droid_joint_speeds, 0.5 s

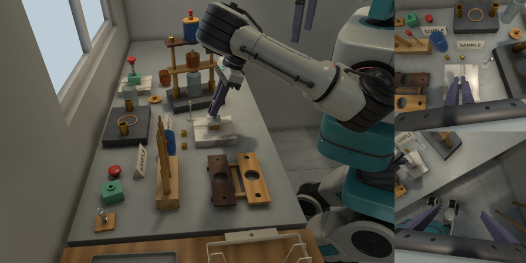R joints -13 137 46 120 -38 87 -127, 306 -211 288, 0 0 -100, 0 -100 0, 128. L joints 116 17 -117 105 -87 80 -52, 468 113 98, 26 26 -93, 71 -71 0, 8. Torso joints 278. Base. Camera 37 827 636, 46 -66 -60, -84 -55 -4

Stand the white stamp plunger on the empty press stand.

[0.00, 0.00, 0.00, 0.00, 0.00, 0.00, 0.00, 0.00, 0.01, -0.02, -0.04, 0.01, 0.00, -0.05, 0.00, 0.65, 0.000, 0.000, 0.000, 0.000]
